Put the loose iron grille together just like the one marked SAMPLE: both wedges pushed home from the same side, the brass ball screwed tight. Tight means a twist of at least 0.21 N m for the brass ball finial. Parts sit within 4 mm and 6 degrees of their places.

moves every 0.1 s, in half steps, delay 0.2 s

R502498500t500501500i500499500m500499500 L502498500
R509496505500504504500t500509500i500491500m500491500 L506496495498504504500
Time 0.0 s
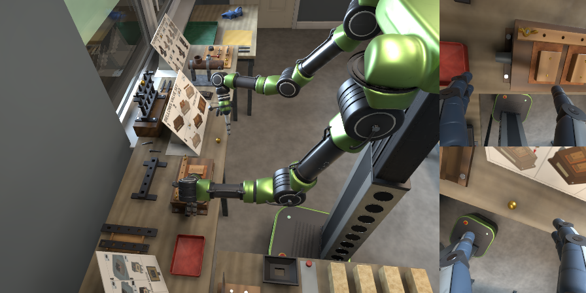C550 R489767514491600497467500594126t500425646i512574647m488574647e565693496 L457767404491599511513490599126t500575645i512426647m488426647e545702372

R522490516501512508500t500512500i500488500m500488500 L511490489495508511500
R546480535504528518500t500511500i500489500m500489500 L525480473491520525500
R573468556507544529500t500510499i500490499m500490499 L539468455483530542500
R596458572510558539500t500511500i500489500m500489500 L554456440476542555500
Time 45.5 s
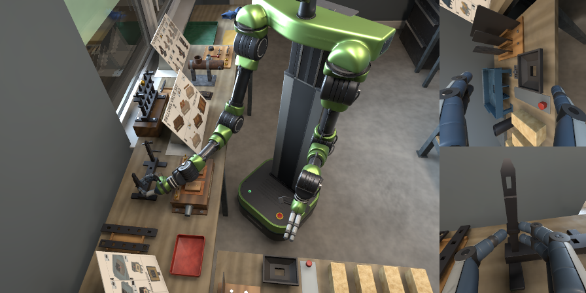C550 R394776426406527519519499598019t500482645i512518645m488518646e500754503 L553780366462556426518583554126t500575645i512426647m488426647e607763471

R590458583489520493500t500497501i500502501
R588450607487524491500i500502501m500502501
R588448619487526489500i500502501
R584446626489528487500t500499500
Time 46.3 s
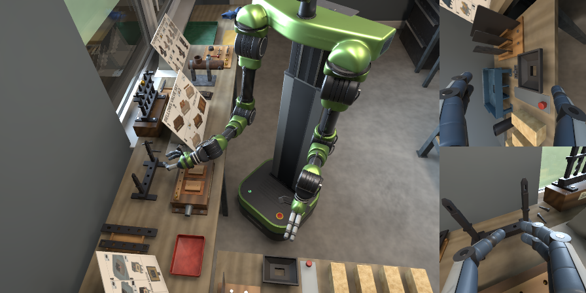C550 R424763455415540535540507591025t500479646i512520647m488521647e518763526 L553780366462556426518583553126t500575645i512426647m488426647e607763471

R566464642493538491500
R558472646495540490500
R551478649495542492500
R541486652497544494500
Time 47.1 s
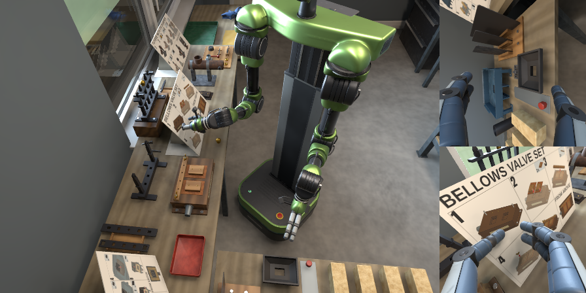C550 R445753506442552563577508564025t500478645i512521647m488521647e531764548 L553780366462556426518583553126t500575645i512426647m488426647e607763471

R521506659510556497500
R521506659510556499500
R523506658508556499500
R527504658504554502500
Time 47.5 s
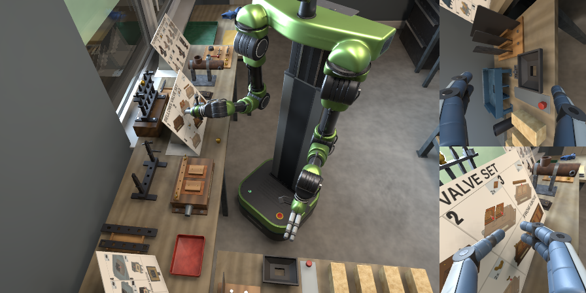C550 R449754534466551579593504537025t500478645i512521647m488521647e539762553 L553780366462556426518583553126t500575645i512426647m488426647e607763471

R532504659500554504500
R532506659497550506500
R530510660493546511500
R528518660488538515500
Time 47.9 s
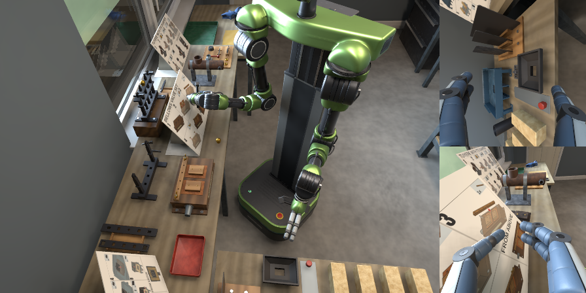C550 R454755562494549587600503505025t500478645i512521647m488521647e547761549 L553780366462556426518583553126t500575645i512426647m488426647e607763471

R521524659480528520500
R510532650471514525500
R497536639463502530500
R470542626456492535500
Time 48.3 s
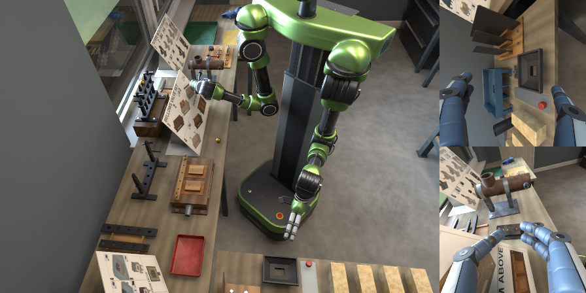C550 R459758590511556582598510480025t500478645i512521647m488521647e550761537 L553780366462556426518583553126t500575645i512426647m488426647e607763471

R440548613448486536500
R406548597439484531500
R378546580432484520500
R362540565426482508500
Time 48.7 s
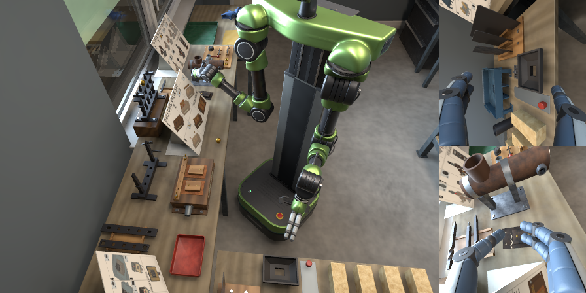C550 R454766611498577564595522477025t500478645i512521647m488521647e538763530 L554780366462556426518583554126t500575645i512426647m488426647e607763471

R355536554423480498500
R364532545425480492500
R375532538430480490500
R395534532439482491500
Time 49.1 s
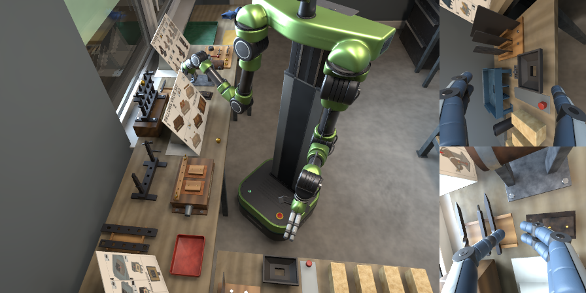C550 R431775622488596525596518478025t500478645i512521647m488521647e511762551 L553780366462556426518583553126t500575645i512426647m488426647e607763471

R412536526449484492500
R436530519461486494500
R455522513473490497500
R477512507486496500500
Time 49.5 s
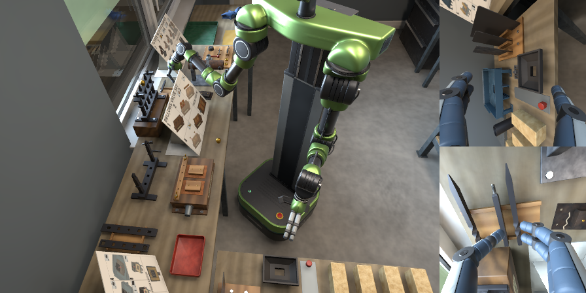C550 R411782627494599485599503485025t500478645i512521647m488521647e490750574 L553780366462556426518583553126t500575645i512426647m488426647e607763471

R490504503
hold
hold
R502498500500500500500
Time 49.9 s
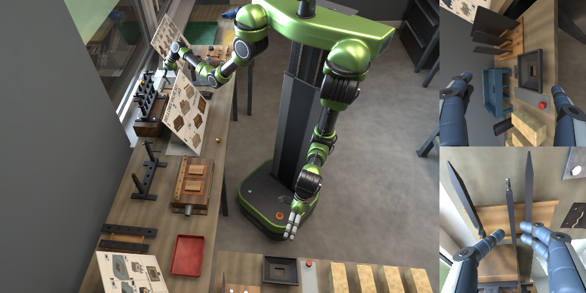C550 R405785628497596473599500489025t500478645i512521647m488521647e484744581 L553780366462556426518583553126t500575645i512426647m488426647e607763471

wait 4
R504498498
hold
hold
hold
R502506498t500501500i500499500m500499500
R502516498t500506499i500496499m500495499
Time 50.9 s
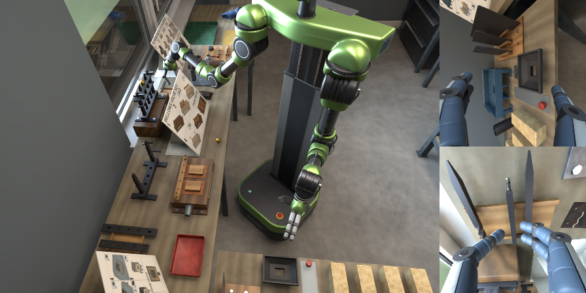C550 R405785628497596473599500489025t500478645i512521647m488521647e484744580 L553780366462556426518583553126t500575645i512426647m488426647e607763471

R504532496t500502500i500498500m500497500
R504544496t500506498i500495499m500495498
R504546496t500499500i500500501m500501500
R502540498m500501500
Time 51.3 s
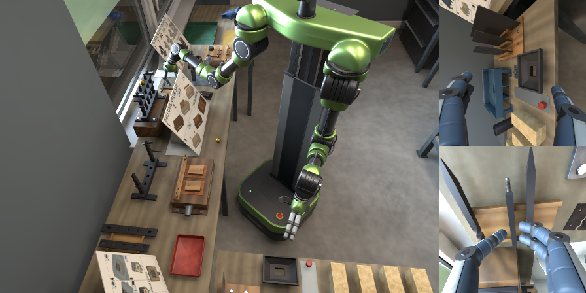C550 R405789628497596473599500489019t500482645i512518646m488518646e484744580 L553780366462556426518583553126t500575645i512426647m488426647e607763471

R502528498
R502518498t500499501
Ri500502500
R504508500i500504501
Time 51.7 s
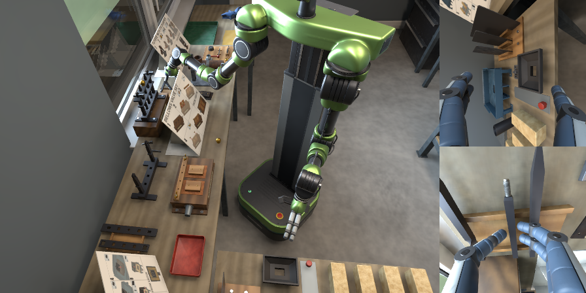C550 R405795628497596473599500489018t500481645i512515646m488518646e484745579 L553780366462556426518583553126t500575645i512426647m488426647e607763471

Ri500506501
Ri500507502
Ri500507502
Ri500507502
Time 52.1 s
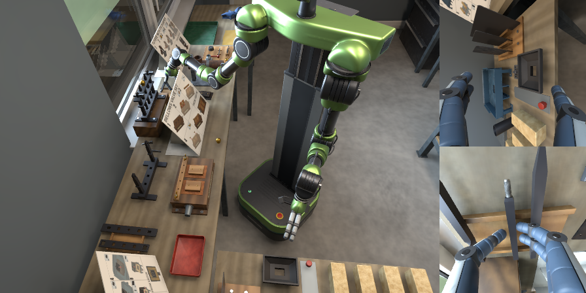C550 R404796628497596473599500489018t500481646i512514645m488518646e484745579 L553780366462556426518583553126t500575645i512426647m488426647e607763471

Ri500507502
Rt500505500i500500502m500497501
R506506495i500497501m500496501
R505508493t500505500i500496500m500495500
Rt500506500i500494500m500494500
Rt500501500i500495500m500494500
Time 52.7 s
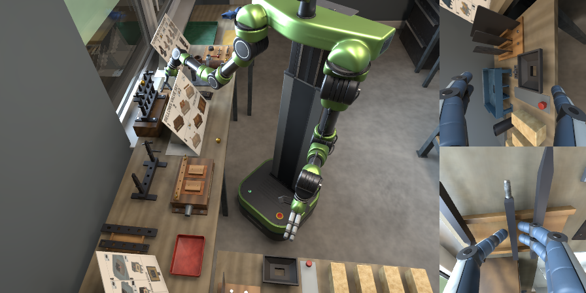C550 R405796628497596473599500489015t500484646i512516647m488516647e484745579 L553780366462556426518583553126t500575645i512426647m488426647e607763471

Ri500501500m500494499
Rt500508497i500495498m500495498
R502500498t500522489i500486493m500487493
R502492498t500532481i500478489m500478489
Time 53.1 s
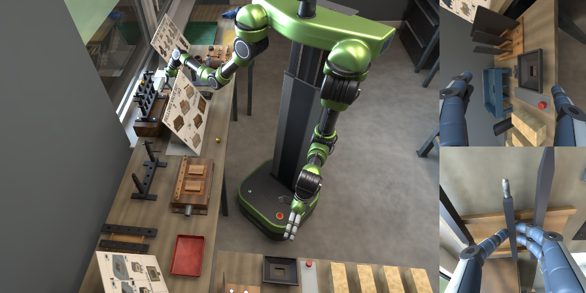C550 R405797627497596473599500489009t500485646i512511647m488511647e485745579 L553780366462556426518583553126t500575645i512426647m488426647e607763471

R502482498t500533479i500475487m500475487
R502470500m500475486
R502454502t500530481i500474486m500474486
R504440502502500502500
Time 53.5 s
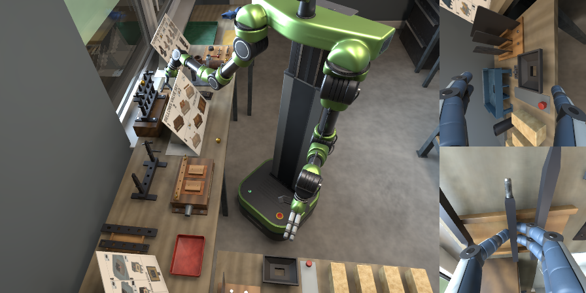C550 R405796627497596473599500489005t500489644i512511646m488511647e485745579 L553780366462556426518583553126t500575645i512426647m488426647e607763471

R514424500509494505500
R528414497519488510500
R551402488536476518500
R570394478551466525500
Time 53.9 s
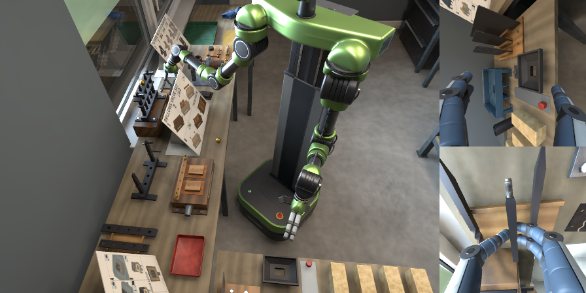C550 R405787627496597475599501490005t500489644i512511646m488511647e485746579 L553780366462556426518583553126t500575645i512426647m488426647e607763471

R572384460562460529500
R564380445564460531500
R542376429560464532500
R523374419554470530500
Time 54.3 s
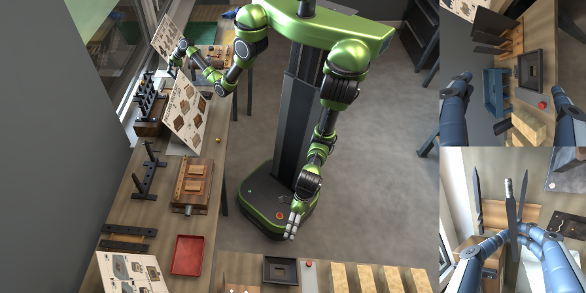C550 R415769625485599500598515510005t500489644i512511646m488511647e495754570 L553780366462556426518583553126t500575645i512426647m488426647e607763471

R501374415543474527500
R484376413533476525500
R472380409523478522500
R465388403514478519500
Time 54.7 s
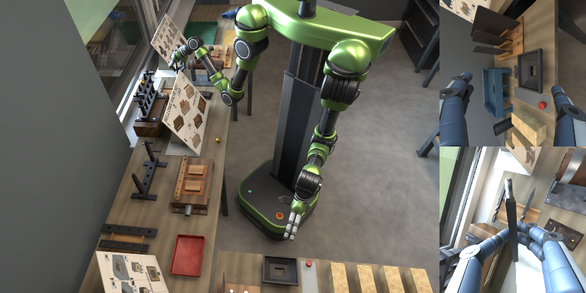C550 R420747612464589528590526535005t500489644i512511646m488511647e503759559 L553780366462556426518583553126t500575645i512426647m488426647e607763471

R460398394509482513500t500529483
R455408386505484510500
R456416378502488504500
R462424371502492500500
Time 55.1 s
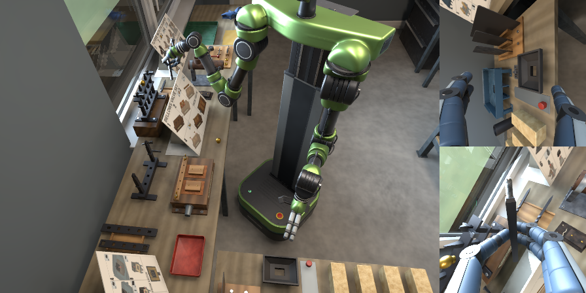C550 R413727595450580533581530550005t500489644i512511646m488511647e497758558 L553780366462556426518583553126t500575645i512426647m488426647e607763471

R473432364504498496500
R482440357503504494500
R492446354503508492500
R498454351501508490500
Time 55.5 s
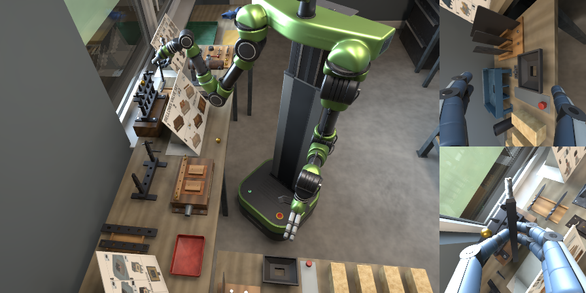C550 R406714573448579532578529555005t500489644i512511646m488511647e483753553 L553780366462556426518583553126t500575645i512426647m488426647e607763471

R506464350501504492500
R511476348499500494500i500473485m500473485
R517490347500498496500
R521500347500496496500
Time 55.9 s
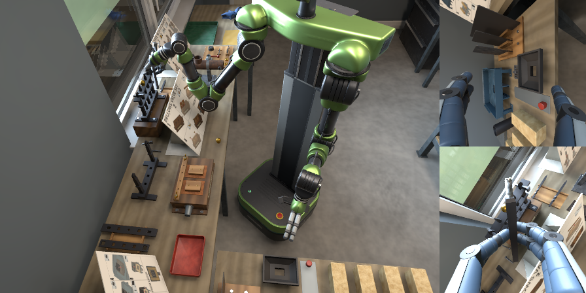C550 R405706547454581535582524552005t500489644i512511646m488511647e470747537 L553780366462556426518583553126t500575645i512426647m488426647e607763471

R519512347503498494500
R518520349509498491500
R514532352515498488500
R514544354517496488500
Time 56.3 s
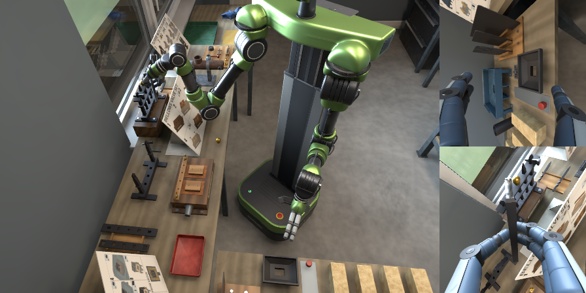C550 R408706519456583535582521553005t500489644i512511646m488511647e471745518 L553780366462556426518583553126t500575645i512426647m488426647e607763471

R517560361519490492500
R522574369522484498500
R527590380526474501500
R530602390533468506500
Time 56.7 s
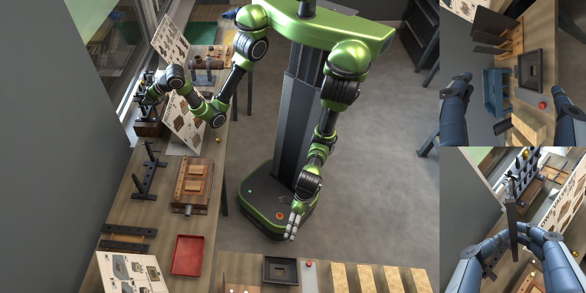C550 R410713493461581543582510556005t500489644i512511646m488511647e479745504 L553780366462556426518583554126t500575645i512426647m488426647e607763471

R533612400536460512500
R532618406538454518500
R521624415535450526500
R506624425530446535500
